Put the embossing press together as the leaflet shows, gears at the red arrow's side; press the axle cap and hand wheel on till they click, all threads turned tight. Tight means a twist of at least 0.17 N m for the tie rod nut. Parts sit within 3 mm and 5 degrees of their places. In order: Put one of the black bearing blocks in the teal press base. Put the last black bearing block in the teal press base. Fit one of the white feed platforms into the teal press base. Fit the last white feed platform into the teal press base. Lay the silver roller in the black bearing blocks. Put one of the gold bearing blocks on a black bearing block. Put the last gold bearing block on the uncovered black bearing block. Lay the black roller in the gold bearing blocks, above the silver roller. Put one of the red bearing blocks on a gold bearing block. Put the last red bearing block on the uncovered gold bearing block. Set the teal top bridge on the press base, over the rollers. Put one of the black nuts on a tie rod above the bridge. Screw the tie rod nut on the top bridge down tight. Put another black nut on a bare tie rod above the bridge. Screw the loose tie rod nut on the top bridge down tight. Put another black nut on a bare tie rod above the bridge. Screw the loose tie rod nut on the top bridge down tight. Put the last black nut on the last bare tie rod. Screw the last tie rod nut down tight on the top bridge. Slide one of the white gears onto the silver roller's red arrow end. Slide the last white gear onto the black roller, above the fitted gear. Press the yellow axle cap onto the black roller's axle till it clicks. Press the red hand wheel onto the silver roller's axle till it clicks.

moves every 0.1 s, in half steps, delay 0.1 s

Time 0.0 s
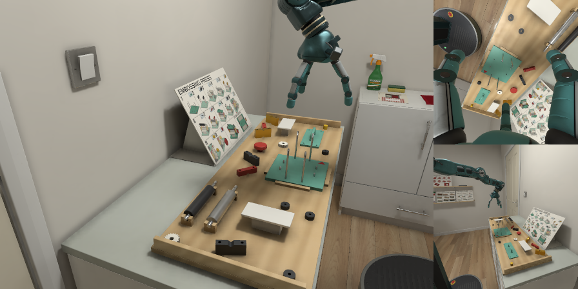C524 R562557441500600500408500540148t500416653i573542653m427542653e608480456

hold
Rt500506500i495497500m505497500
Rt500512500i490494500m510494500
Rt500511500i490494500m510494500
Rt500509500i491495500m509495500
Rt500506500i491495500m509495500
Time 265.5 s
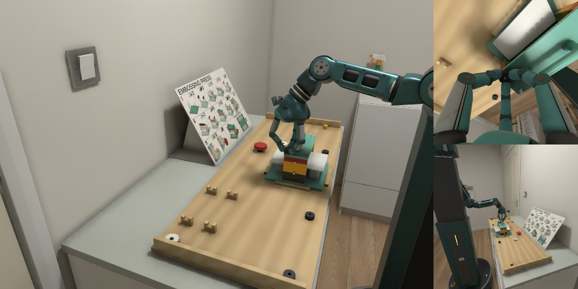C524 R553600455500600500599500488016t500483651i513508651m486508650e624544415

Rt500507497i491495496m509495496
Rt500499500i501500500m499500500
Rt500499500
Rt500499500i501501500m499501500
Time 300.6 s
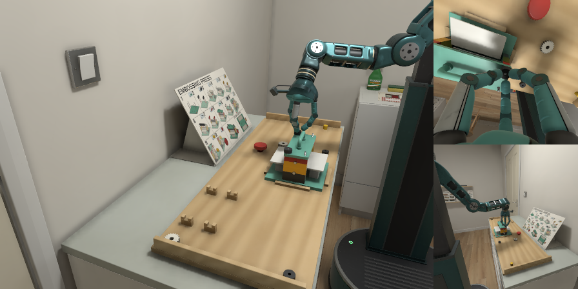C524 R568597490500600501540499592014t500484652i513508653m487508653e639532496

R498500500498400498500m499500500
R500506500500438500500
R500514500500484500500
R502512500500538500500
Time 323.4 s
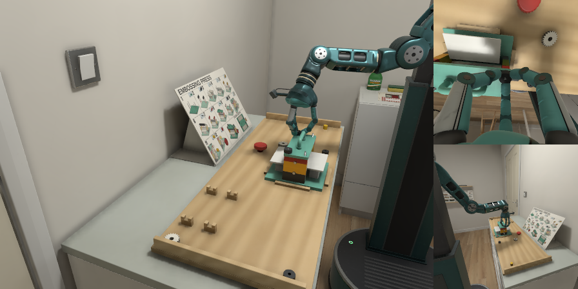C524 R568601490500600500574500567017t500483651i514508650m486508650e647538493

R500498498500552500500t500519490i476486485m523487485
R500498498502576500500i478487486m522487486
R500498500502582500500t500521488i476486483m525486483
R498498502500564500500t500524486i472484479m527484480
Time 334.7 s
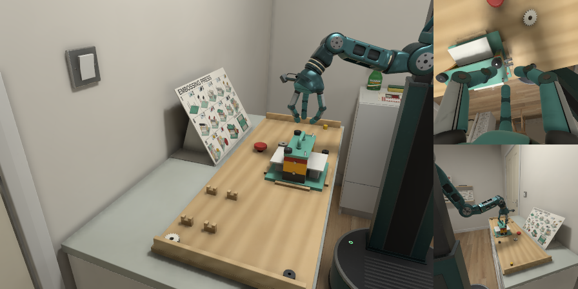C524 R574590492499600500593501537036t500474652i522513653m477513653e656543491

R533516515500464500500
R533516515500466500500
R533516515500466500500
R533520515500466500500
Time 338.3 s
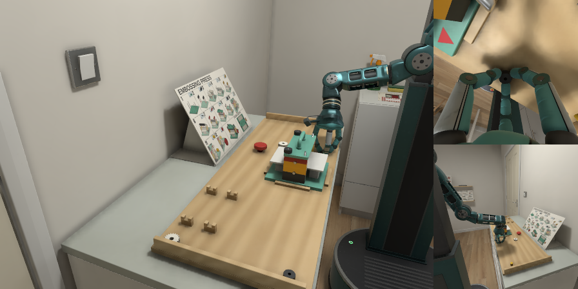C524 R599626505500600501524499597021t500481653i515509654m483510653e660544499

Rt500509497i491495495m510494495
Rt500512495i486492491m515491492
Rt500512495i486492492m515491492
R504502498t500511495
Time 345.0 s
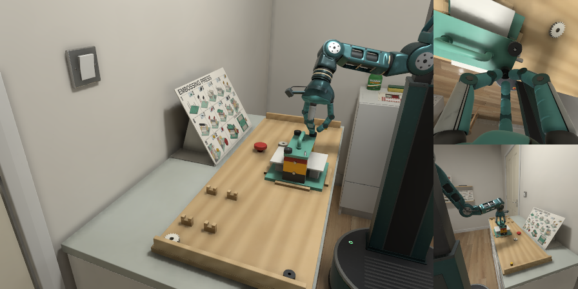C524 R579596485501600501539499592014t500485652i513507651m487508651e650540492

R500500502500398500500t500500501i501501501m500500501
R500498502500398500500t500501500i499499500m501499500
R498500500500404498500t500497501i505503502m496502502
R498508498500442498500t500498501
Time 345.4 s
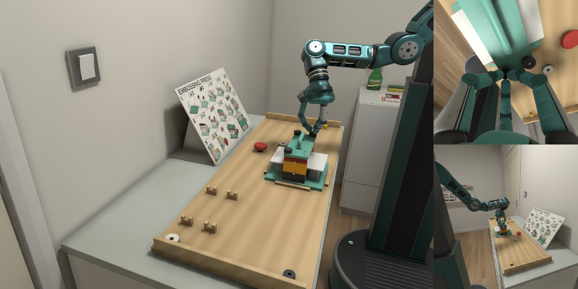C524 R579596485499600501472499596010t500486652i511506651m489506651e640534493

R500514498500488500500t500498501
R500512500500540500500
R500508502500582500500
R500508502500602500500i500500501m499501501
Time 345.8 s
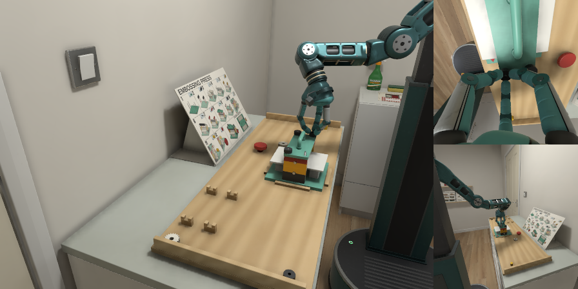C524 R579598485500600501467499594014t500485652i514508652m487507652e640533493

R500508500500606500500
R500508500500606500500t500498501
R500508502502606500500
R500508502502606502500
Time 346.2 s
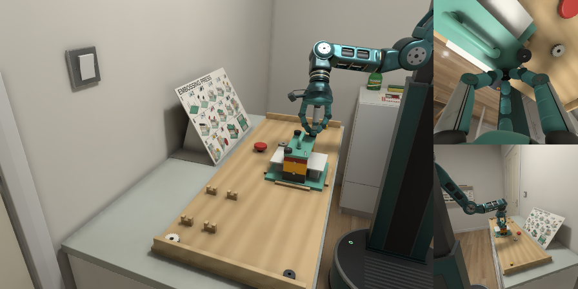C524 R579598485501600500534499594014t500485652i514508653m486508652e650540492

R502508500500606502500
R502508500500606502500t500498501
R500506500500598500500t500499501
R500498498500560502500
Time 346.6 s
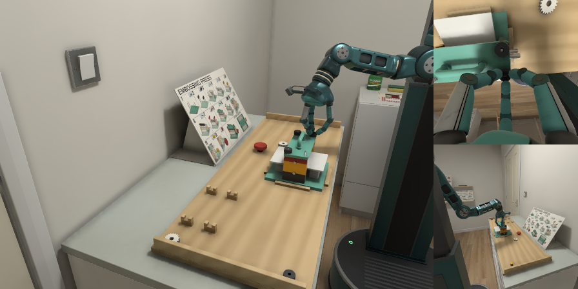C524 R579598485501600500594499534016t500483652i514508653m486508653e661545488

R500490498502514502500t500500501
R500492498502462500500
R500496500500420500500t500501500
R500498502498402500500t500501499
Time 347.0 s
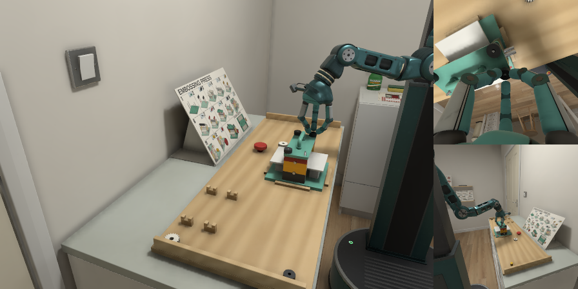C524 R579597485501600501595499530017t500483654i514508653m486508653e661546488

R498498502498398502500t500501499
R498498500500396500500
R498498500500396500500
R498500500498398500500
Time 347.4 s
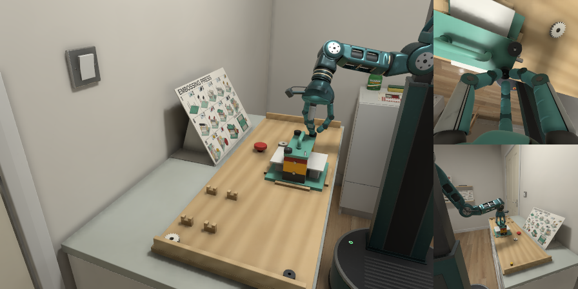C524 R579597485500600501539499592016t500484653i514508653m486508653e650540492

R498500500498398500500
R498498502500398500500
R500500500500406500500
R500508498500442498500
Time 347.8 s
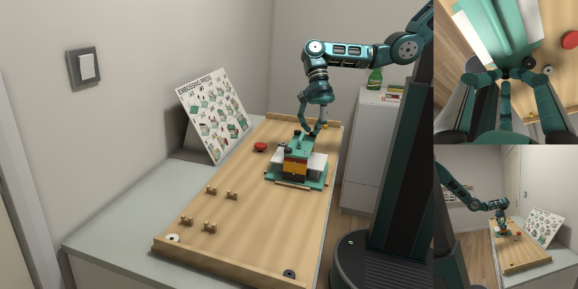C524 R579597485499600501463499593016t500484653i514508653m486508653e637531493

R500514498500486498500
R500510500500540500500
R500508502500584500500
R500508502500602500500m501499500
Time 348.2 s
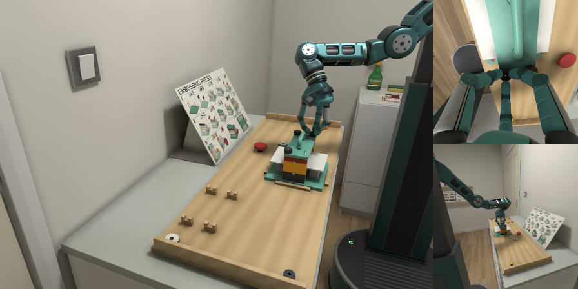C524 R579598485500600500467500594016t500484652i514508653m486508653e640533493

R500508502500606500500
R500508502500606500500
R500508500500606500500i500500499
R500508500502606500500
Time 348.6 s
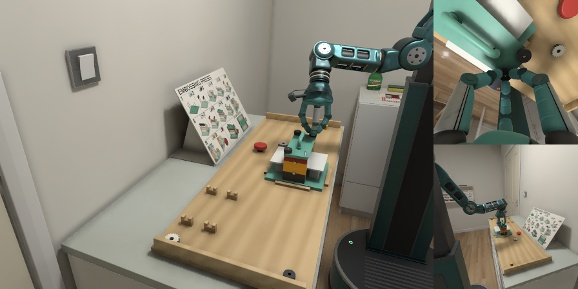C524 R579598485501600500543499590016t500484652i514508653m486508653e653542492

R502508502502606500500
R502506502500606502500m501499499
R500506500500596502500t500501500
R500498500502560502500
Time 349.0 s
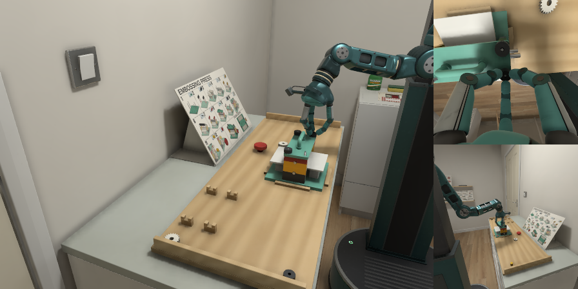C524 R579598485501600500591499542016t500484652i514508652m486508653e660545489

R500490502502516502500i500500501
R500492502500462500500
R500496500500420500500
R500498500500402500500
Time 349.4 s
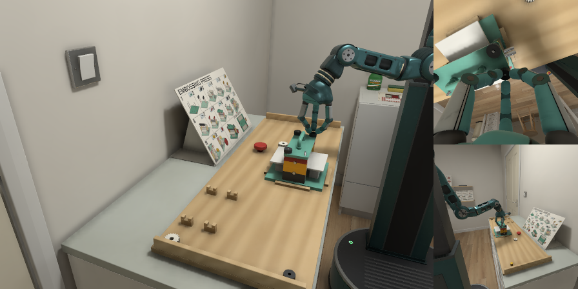C524 R579597485501600500595499530015t500485652i514508653m487508652e661546488

R498498500500398500500
R498500500498398500500t500499500
R498500502498396500500
R498498502498396500500
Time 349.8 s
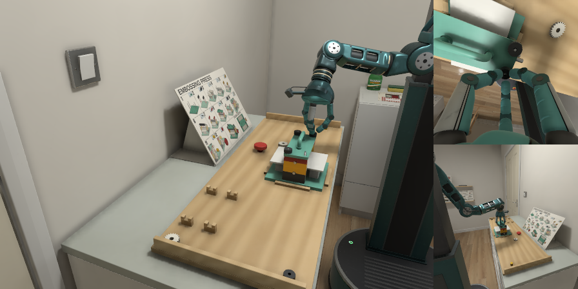C524 R579597485501600501539499592015t500484652i514508653m487508652e650540492

R498498500500398500500
R500500500500400500500
R500500500500406500500
R500508498498440498500
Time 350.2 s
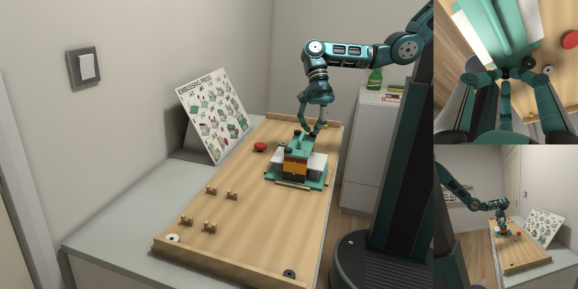C524 R579597485499600501464499593015t500484652i514508653m487508652e637531493

R500514498500486498500
R498510502500542500500
R500508502500584500500m499500501
R500508500500602500500t500501500
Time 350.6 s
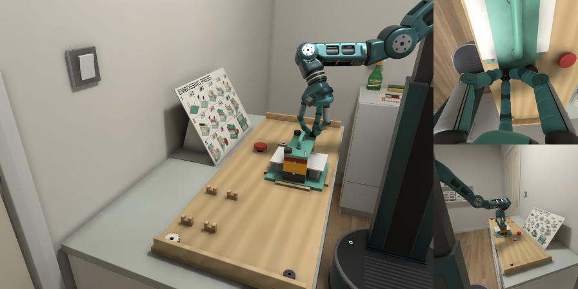C524 R579598485500600500468500595016t500483653i514508653m487508652e640533494

R500506500500604500500t500502500
R500506500500606500500i499500499
R500508500502606500500
R500506500502606502500
